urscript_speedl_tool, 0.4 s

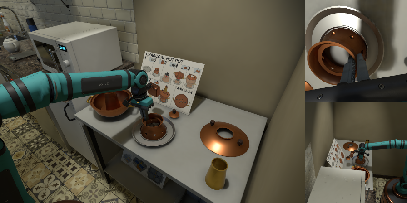R -69 593 681, 11 99 -8, -79 14 59, 7. Base. Camera 666, -3 58 81, 100 5 0

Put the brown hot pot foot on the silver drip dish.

speedl(in_tool([0.000, 0.001, 0.002, -0.01, 0.00, 0.00]), a=5)
rq_move(186)
set_base([0.000, 0.000, 0.000])
